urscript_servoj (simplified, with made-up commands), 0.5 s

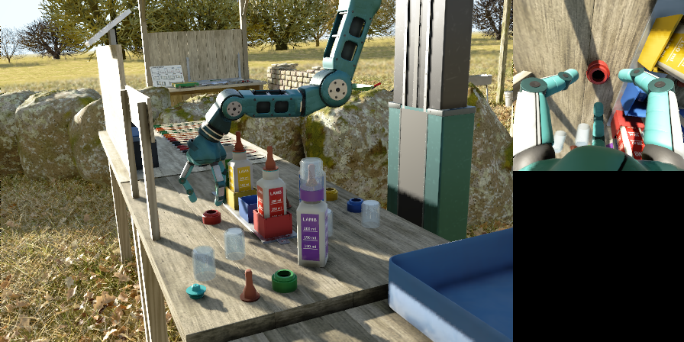R joints 5 13 81 -12 -55 -162, 516 -57 870, -1 0 -100, -94 34 1, 70, tips 0 -43 152, 37 22 152, -37 21 152. Torso joints 812. Base. Camera 813 1099 1250, -33 -91 -26, -93 36 -5
servoj([0.0880, 0.2234, 1.4055, -0.2017, -0.9676, -2.8306])
rq_move(135)
set_thumb([0.000, -0.043, 0.152])
set_index([0.037, 0.022, 0.152])
set_middle([-0.037, 0.021, 0.152])
set_torso([0.812])
set_base([0.000, 0.000, 0.0000])

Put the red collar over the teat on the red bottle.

servoj([0.0934, 0.2225, 1.3317, -0.1960, -0.8811, -2.8369])
rq_move(138)
set_thumb([0.000, -0.040, 0.152])
set_index([0.036, 0.021, 0.152])
set_middle([-0.035, 0.021, 0.152])
